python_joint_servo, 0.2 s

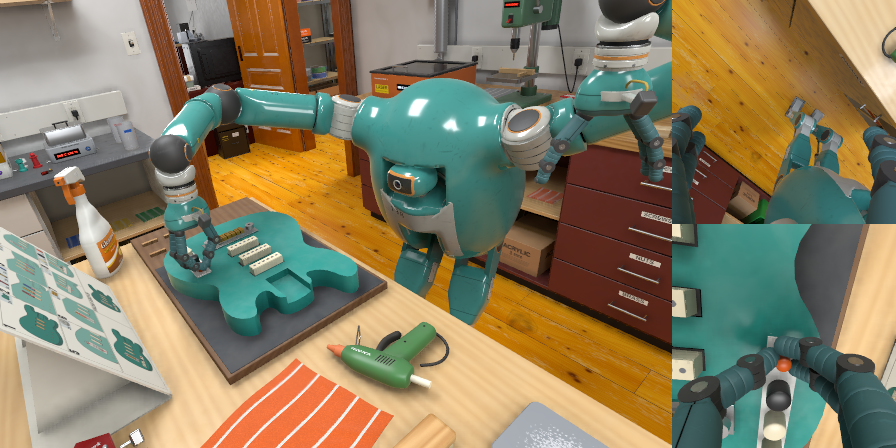R joints 120 68 -93 82 -74 81 -138, 594 -257 946, 6 3 -100, 100 -7 6, 1, tips 0 -12 145, 12 1 143, -12 10 147. L joints 84 124 -24 119 -48 109 -23, 287 380 1134, 0 1 -100, 50 -87 0, 126, tips 0 75 145, 12 -74 147, -12 -74 147. Torso joints 408. Base. Camera 959 438 1397, -67 -57 -48, -60 79 -11
right.servo_j([2.101, 1.193, -1.618, 1.435, -1.288, 1.409, -2.414])
right.gripper.move(0.001)
right.move_thumb(0.000, -0.012, 0.145)
right.move_index(0.012, 0.001, 0.143)
right.move_middle(-0.012, 0.010, 0.147)
left.servo_j([1.474, 2.162, -0.427, 2.080, -0.830, 1.911, -0.407])
left.gripper.move(0.126)
left.move_thumb(0.000, 0.075, 0.145)
left.move_index(0.012, -0.074, 0.147)
left.move_middle(-0.012, -0.074, 0.147)
torso.move(0.408)
base.move(0.000, 0.000, 0.000)

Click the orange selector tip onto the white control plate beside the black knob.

right.servo_j([2.102, 1.193, -1.618, 1.433, -1.288, 1.411, -2.416])
right.gripper.move(0.003)
right.move_thumb(0.000, -0.014, 0.145)
right.move_index(0.012, 0.004, 0.144)
right.move_middle(-0.012, 0.012, 0.147)
